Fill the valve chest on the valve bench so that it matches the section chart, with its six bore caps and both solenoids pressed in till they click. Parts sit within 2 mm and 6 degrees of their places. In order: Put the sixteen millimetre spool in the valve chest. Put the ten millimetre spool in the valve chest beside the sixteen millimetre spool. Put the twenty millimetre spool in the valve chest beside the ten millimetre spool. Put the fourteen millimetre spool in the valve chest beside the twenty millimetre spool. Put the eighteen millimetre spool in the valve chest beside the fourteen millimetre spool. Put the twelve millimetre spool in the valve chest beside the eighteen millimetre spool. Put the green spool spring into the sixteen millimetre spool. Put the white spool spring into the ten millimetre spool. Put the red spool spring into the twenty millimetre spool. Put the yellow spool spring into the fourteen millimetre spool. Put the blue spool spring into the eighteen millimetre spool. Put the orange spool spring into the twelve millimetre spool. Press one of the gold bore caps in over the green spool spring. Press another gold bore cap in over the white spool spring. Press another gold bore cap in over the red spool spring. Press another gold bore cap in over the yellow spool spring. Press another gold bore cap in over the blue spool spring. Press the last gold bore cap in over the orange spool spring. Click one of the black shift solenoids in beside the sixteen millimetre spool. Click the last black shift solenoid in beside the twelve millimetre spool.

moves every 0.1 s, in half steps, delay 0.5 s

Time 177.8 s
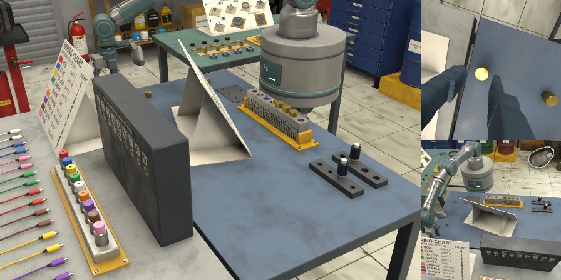C530 R405671640500600500588500547039e491574665

R501526502
R501532502
R500522500
R503514498
R501504497
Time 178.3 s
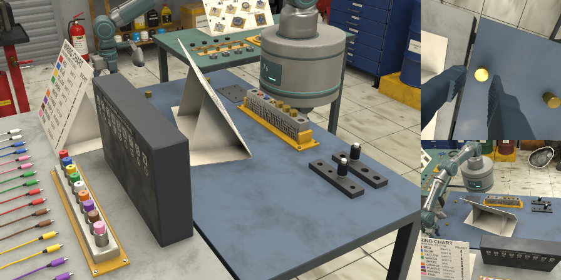C530 R405672640500600500588500547039e491575665

R503500498
hold
R504496500500498500461
hold
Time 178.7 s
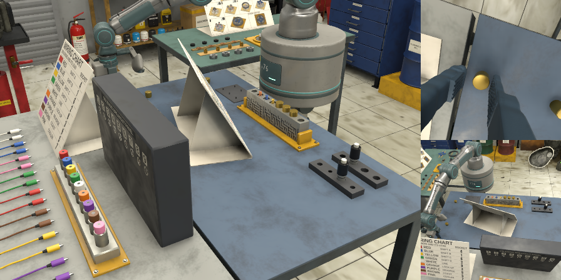C530 R404678640500600500588500547039e491581665

R504498500500500500500
hold
R505496501
hold
